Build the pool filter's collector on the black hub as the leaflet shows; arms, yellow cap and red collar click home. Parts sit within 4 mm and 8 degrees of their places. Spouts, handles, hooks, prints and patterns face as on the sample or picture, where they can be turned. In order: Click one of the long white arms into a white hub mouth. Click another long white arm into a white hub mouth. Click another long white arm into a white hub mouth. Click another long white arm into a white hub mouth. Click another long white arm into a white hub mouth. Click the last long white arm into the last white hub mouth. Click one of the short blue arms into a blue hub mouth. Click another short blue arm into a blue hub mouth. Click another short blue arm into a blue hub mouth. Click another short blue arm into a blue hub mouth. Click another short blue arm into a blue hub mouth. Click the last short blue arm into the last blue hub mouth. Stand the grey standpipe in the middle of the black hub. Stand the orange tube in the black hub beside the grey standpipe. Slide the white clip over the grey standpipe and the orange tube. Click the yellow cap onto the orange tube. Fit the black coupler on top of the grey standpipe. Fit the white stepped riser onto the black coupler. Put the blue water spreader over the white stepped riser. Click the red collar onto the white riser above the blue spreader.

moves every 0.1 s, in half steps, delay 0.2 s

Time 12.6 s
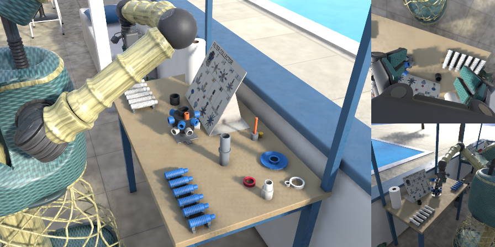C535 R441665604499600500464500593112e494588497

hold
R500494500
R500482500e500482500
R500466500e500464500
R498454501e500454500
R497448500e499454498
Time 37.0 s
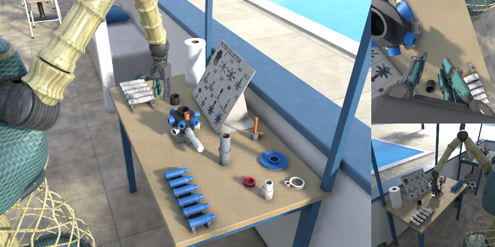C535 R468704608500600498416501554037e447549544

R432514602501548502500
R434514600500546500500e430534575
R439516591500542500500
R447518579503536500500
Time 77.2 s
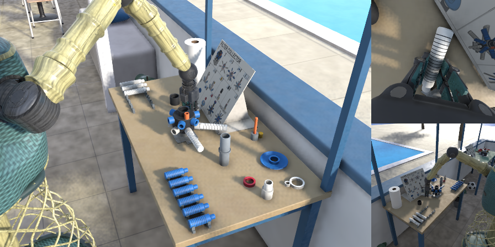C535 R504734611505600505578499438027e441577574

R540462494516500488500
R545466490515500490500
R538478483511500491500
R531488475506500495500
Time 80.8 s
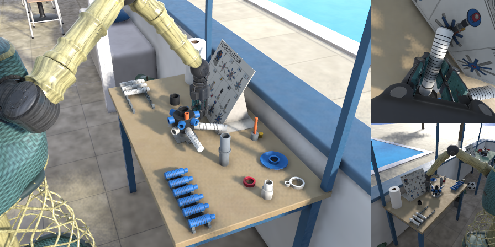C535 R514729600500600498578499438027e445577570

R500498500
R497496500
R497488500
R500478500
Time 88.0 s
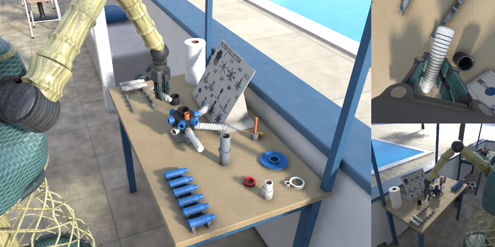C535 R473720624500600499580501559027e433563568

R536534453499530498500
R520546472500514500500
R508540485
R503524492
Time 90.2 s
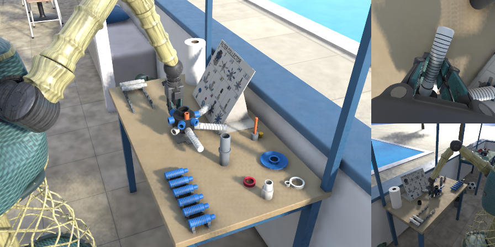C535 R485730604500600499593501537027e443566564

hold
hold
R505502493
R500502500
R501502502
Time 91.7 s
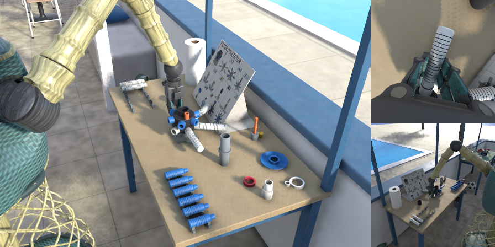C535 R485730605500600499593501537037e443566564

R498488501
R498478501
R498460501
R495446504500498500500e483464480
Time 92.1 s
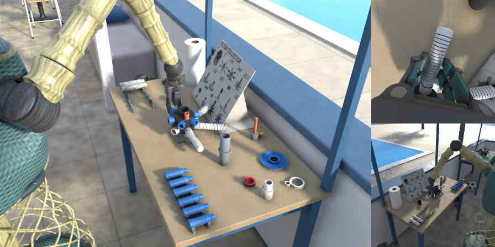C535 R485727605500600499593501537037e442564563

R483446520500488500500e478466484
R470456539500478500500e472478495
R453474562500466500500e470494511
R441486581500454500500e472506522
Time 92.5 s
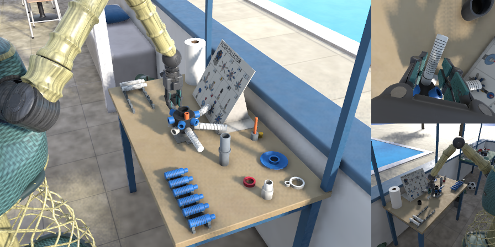C535 R483717608500600499591500542037e439558560

R432492592500448500500e474514528
R430494596500446500500e475518530
R428494597500444500500e477522531
R427494596500444500500e478524530
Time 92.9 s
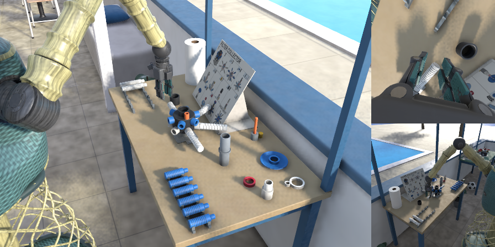C535 R470715626500600499571501571037e432559564

R426494597500444500500e481528530
R427494599501444502500
R427494599501444502500
R430492596501446502500
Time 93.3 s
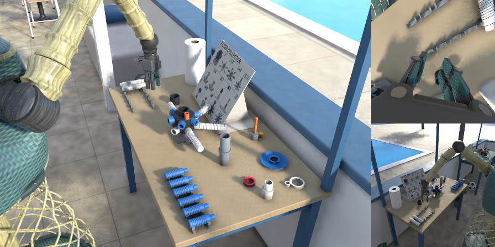C535 R454713647501600498535502594037e427564571

R429494594501446502500
R429494594503446500500
R436496585502452499500
R446502572500460500500e490546528
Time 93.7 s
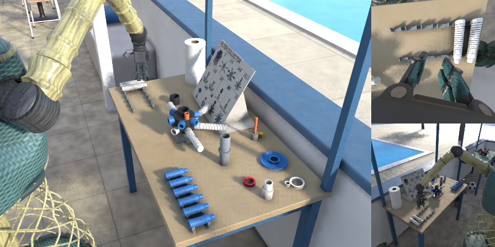C535 R439712668500600498494502600037e423573579

R461514553501470502500
R475526535503478500500
R487526519
R494518505500496500500
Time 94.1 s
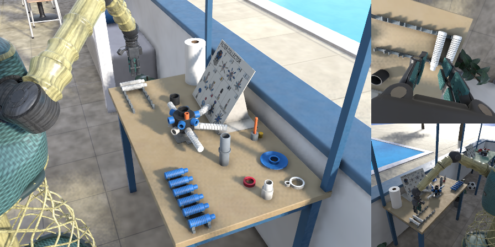C535 R428715683501600498465502594037e419585587

R500508500
hold
hold
R499500498
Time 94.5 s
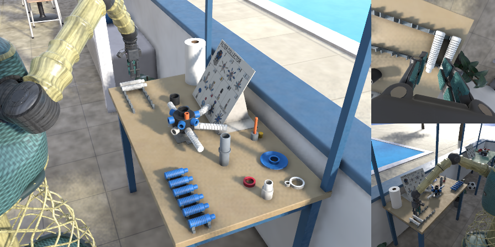C535 R427717684501600498463502593037e419587588

hold
hold
hold
R500508500
R500518500
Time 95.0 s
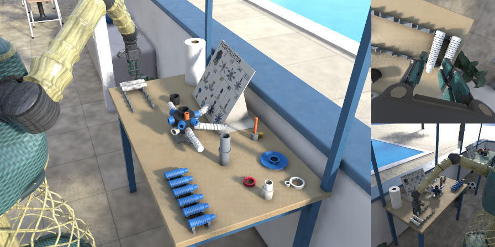C535 R427717684501600498463502593037e419587588

R499536498
R499552498
R497560500
R498560501
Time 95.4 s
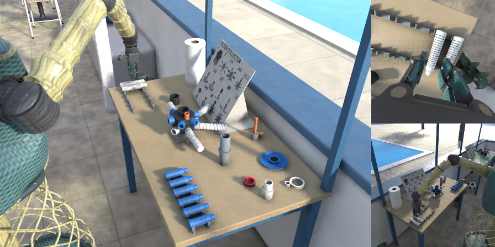C535 R427723684501600498463502593037e419590589

R500552500
R500540500503500500500
R500526500
R500518497
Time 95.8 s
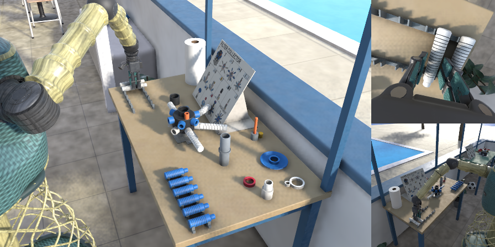C535 R427736684500600499463501593037e420600593

hold
R500502500
hold
R500500500500500500463
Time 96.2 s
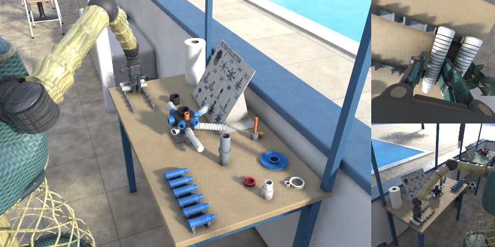C535 R427739684500600499463501593037e420601593

hold
hold
hold
hold
hold
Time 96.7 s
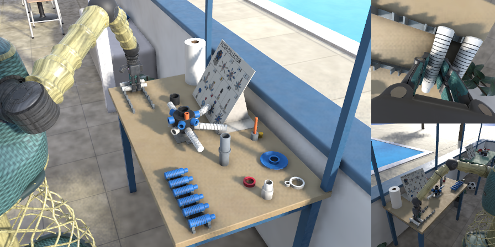C535 R427739684500600499463501593027e420601593

R500490500
R499478498
R499460496e505472490
R502448487500502500500e511458482
R511452470500506500500e510444475
R517468443500508500500
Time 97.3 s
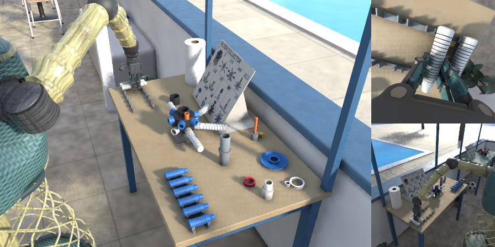C535 R427734683500600499463501593027e420598592

R524480418500512500500
R529486400498516501500
R531488390498516501500
R532488387497516500500
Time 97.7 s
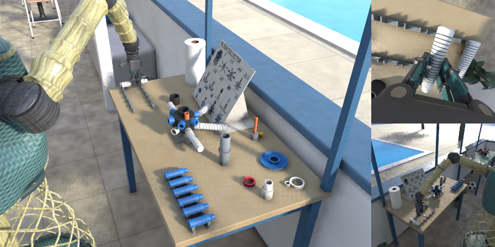C535 R431726669501600500470500596027e423580583

R532490387497516500500
R533490386497518500500
R535490385498518501500e523448451
R533490386498518501500e526452451
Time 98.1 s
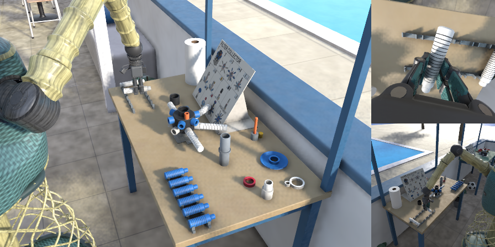C535 R438724645501600500482500598027e426566573

R533490386499518498500e522454452
R533490386499516498500e517456453
R533490386497516500500
R533490386497518500500
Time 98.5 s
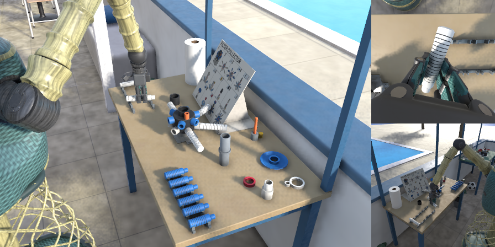C535 R445722620501600500496500600027e431556563

R531490393498516501500
R531494399498516501500
R530508416499514498500
R526524435499510498500
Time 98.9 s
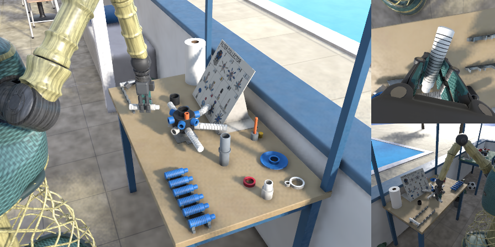C535 R451720598500600499507501600027e435550554

R521538463
R517542483
R510534494
R506520498
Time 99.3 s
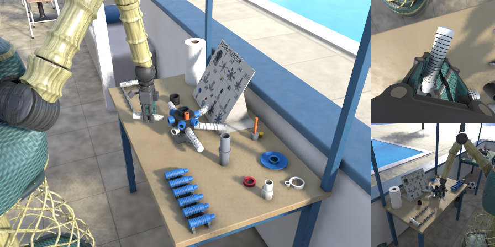C535 R457724584500600499515501599027e441551551

R502508499
R500502500
hold
hold
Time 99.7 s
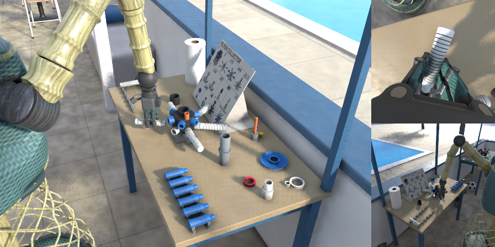C535 R459730582500600499514501599027e443555554

hold
R506498500
R514500498
R519500497
R521500497500500503500
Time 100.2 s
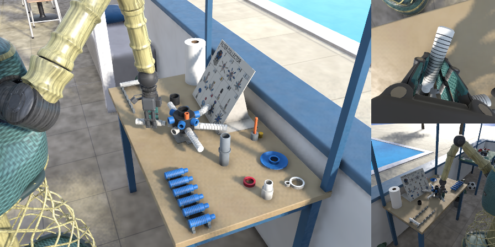C535 R460730582500600499514501599027e444555554

R521500497
R521500497500500500500
R521502497
R520500498
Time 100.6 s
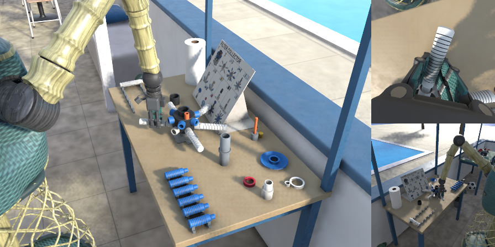C535 R465730582500600499514501599027e448556551

R517502498
R519502497
R519502497
hold
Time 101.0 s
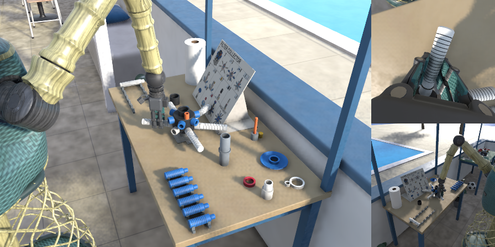C535 R466729581499600499514501599027e450556550

hold
R509502498
R500502500
R497502500
R497502500
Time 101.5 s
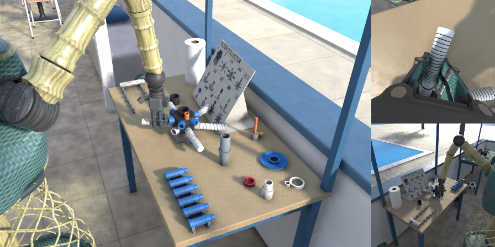C535 R466729581499600499514501599027e449556550

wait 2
R497502500
hold
R497502500
hold
R497502500500500500510
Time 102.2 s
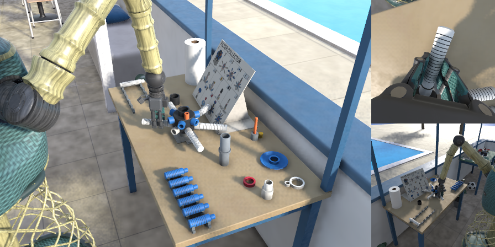C535 R466729581500600499514501599027e449556550

hold
R500500500
hold
R500494500
R500488500e502492490
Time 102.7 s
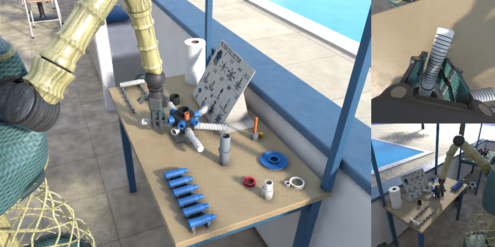C535 R466730582499600499514501599037e449556550

R498478501e500484484
R498460501e492472475
R497446505
R490448522500498500500
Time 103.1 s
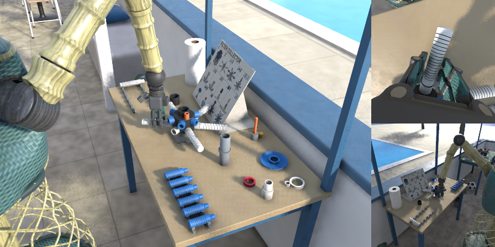C535 R466726582499600499514501599037e448552547

R481458546500494500500
R471474570500490500500
R464488590500488500500
R459496602500486500500
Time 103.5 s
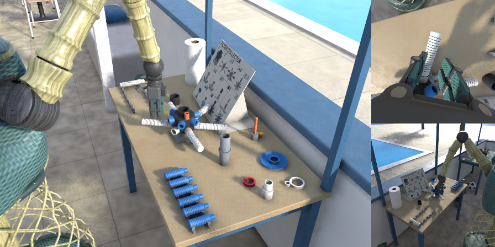C535 R464716587500600499512501599037e444547544

R457496609500486500500
R456494610500486500500e473526545
R454494612500486500500e477530544
R456494610501486502500
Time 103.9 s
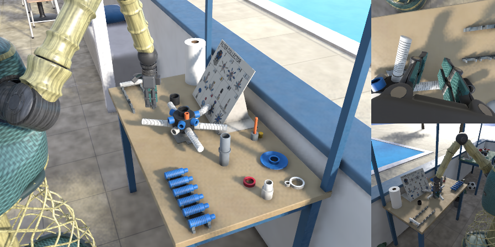C535 R455715611500600498501502600037e435552557

R457496609503486500500
R456494610502484499500
R455494609500484500500
R456494610501486502500
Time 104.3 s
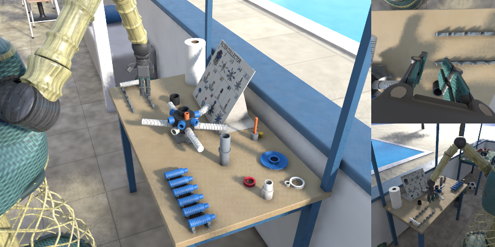C535 R446714635500600498490502600037e429560567

R457496612503486500500
R457496609502486499500e479552545
R454496612502486499500e479558545
R459496608503486500500
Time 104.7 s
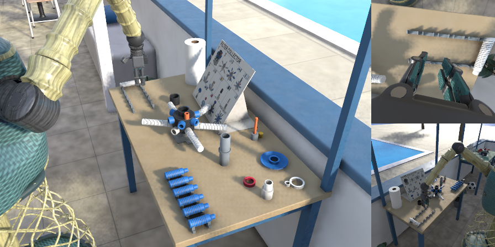C535 R436713660500600498479502598037e423571577

R459496605503486500500
R464498595503488500500
R466502583502488499500
R476514561502492499500
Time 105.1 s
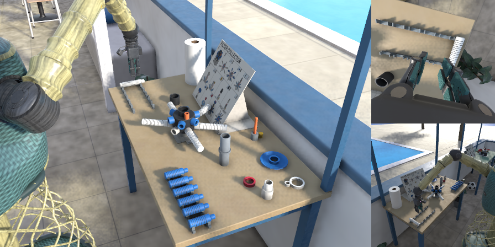C535 R427712683500600498469502595037e418585587

R485526540503494500500
R494526521
R498520507
R500510500
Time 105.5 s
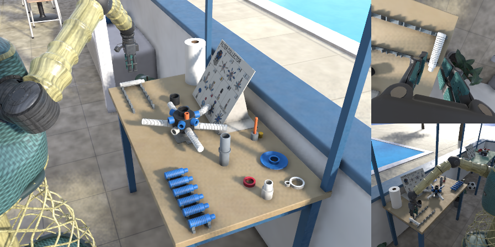C535 R423715695500600498463502593037e415596593

R500502497500500500500
hold
R500500500
hold
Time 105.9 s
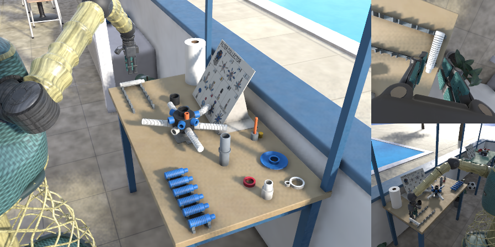C535 R422717696500600499463501593037e415597593

hold
hold
R500508500
R500518500
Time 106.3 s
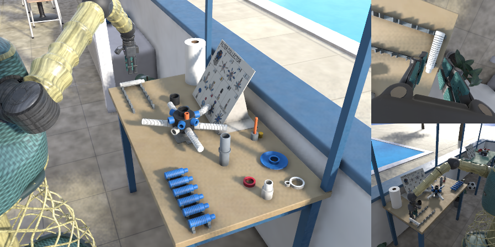C535 R422717696500600499463501593037e415597593

R500536500
R501550502
R500560500
R500562500
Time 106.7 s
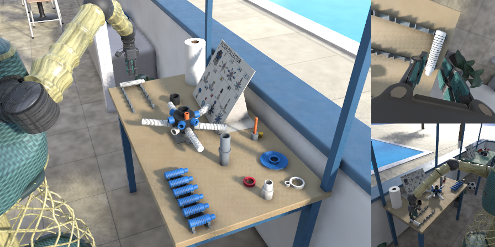C535 R423725696500600499463501593037e415602595

R500552500
R500540500
R499528498
R499516498
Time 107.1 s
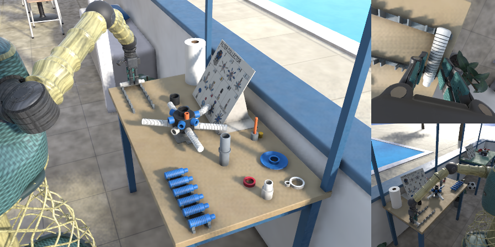C535 R423735696500600499463501593037e415609597

R500506500
hold
Re507502499
R500500500500500500463
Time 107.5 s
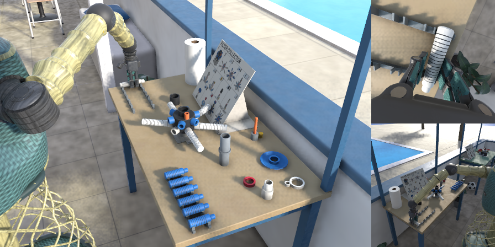C535 R423739696500600499463501593037e415612597

hold
hold
hold
hold
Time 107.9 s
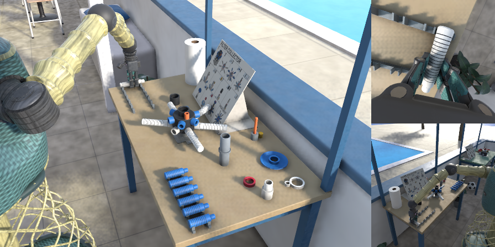C535 R423739696500600499463501593027e416612597

hold
R499490498
R499478498
R500458497
R501444489
R504448465500496500500
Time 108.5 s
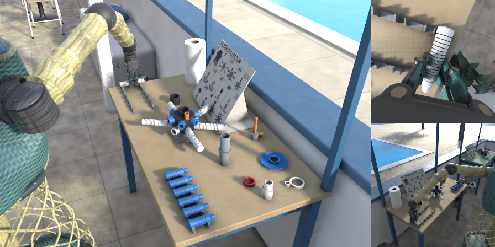C535 R422736696500600499463501593027e416608596

R504460438500494500500
R506468413498492501500
R506474394498490501500
R509478383498490501500e528408447
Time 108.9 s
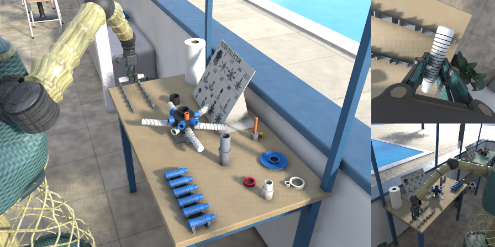C535 R423727688501600500461501592027e417596592

R512478380497490500500e529416445
R514478379497488500500
R517480379497488500500
R518482378498488501500
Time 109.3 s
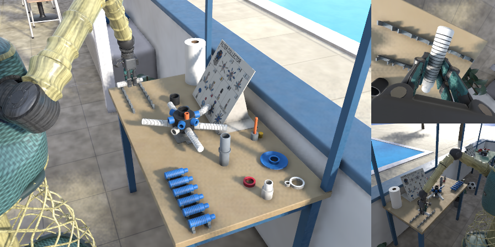C535 R426721661501600500453501589027e423571578

R519484382498488501500
R522484380497488500500
R526486381497488500500e528450441
R529488381497488500500e535456440
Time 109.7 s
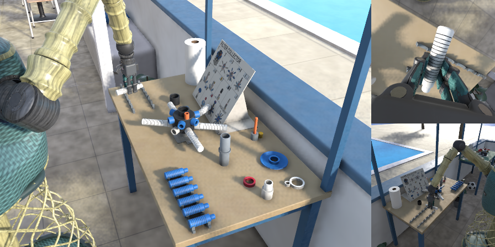C535 R429717635500600500446500584027e427557565

R535492382497490500500
R539494384498490501500
R539496386498488501500
R546498388499488498500
